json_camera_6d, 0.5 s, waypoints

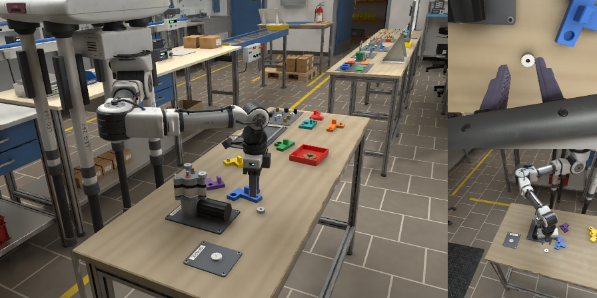R 89 117 1128, 2 92 39, 22 -39 89, 33. Base. Camera 628, -4 -92 -39
{"arm": {"position": [0.089, 0.117, 1.128], "rotation": [-0.974, -0.066, 0.216, 0.225, -0.387, 0.894], "gripper": 0.033}, "base": [0.000, 0.000, 0.000]}

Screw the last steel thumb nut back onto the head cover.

{"arm": {"position": [0.109, 0.134, 1.137], "rotation": [-1.000, 0.024, 0.017, 0.006, -0.389, 0.921], "gripper": 0.033}, "base": [0.000, 0.000, 0.000]}
